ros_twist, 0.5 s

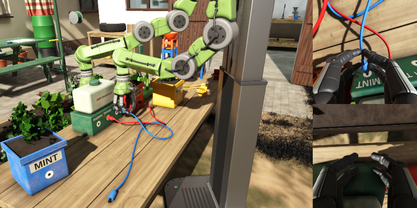R 594 -138 61, -5 3 -100, -52 -86 0, 26, tips 18 -21 147, 18 21 146, -18 22 146, -18 -22 146. L 417 -22 67, -1 1 -100, 73 68 0, 0, tips 19 0 145, 18 -15 146, -18 -14 146, -18 13 146. Base. Camera 349 1048 542, -7 -92 -38, -100 8 -1

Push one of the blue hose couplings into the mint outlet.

right_twist: {linear: {x: -0.002, y: 0.001, z: -0.033}, angular: {x: 0.00, y: 0.00, z: 0.00}}
right_gripper: {position: 0.026}
right_thumb: {thumb_x: 0.000, thumb_y: 0.000, thumb_z: 0.000}
right_index: {index_x: 0.000, index_y: 0.000, index_z: 0.000}
right_middle: {middle_x: 0.000, middle_y: 0.000, middle_z: 0.000}
right_ring: {ring_x: 0.000, ring_y: 0.000, ring_z: 0.000}
left_twist: {linear: {x: -0.001, y: -0.008, z: -0.030}, angular: {x: 0.00, y: 0.00, z: -0.01}}
left_gripper: {position: 0.000}
left_thumb: {thumb_x: 0.000, thumb_y: 0.000, thumb_z: 0.000}
left_index: {index_x: 0.000, index_y: 0.000, index_z: 0.000}
left_middle: {middle_x: 0.000, middle_y: 0.000, middle_z: 0.000}
left_ring: {ring_x: 0.000, ring_y: 0.000, ring_z: 0.000}
cmd_vel: {linear: {x: 0.000, y: 0.000}, angular: {z: 0.000}}
